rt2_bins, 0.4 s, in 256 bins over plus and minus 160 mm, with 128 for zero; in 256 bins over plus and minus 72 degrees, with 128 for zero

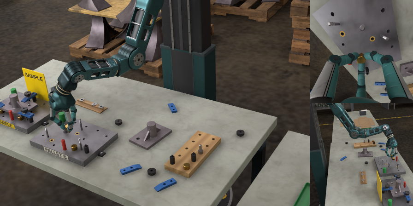R 532 -159 101, -1 1 -100, -55 83 1, 18, tips 0 -16 152, 14 8 151, -16 9 152. Base. Camera 1520 1020 1080, -68 -51 -52, -56 82 -8

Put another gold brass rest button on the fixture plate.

0 149 77 116 128 127 116 250 128 128 128 129 128 129 128 128 128 128 128 128
